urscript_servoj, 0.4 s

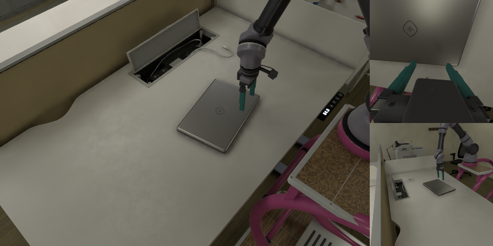R joints 8 38 16 129 -35 26 16, 625 -53 70, -9 -2 -100, 18 -98 0, 80. Camera 267 671 922, 43 -45 -79, -74 -67 -2
servoj([0.1329, 0.6549, 0.2824, 2.2505, -0.6030, 0.4461, 0.2720])
rq_move(0)

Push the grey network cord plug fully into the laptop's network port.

servoj([0.2942, 0.7000, 0.3036, 2.0953, -0.6163, 0.4996, 0.0928])
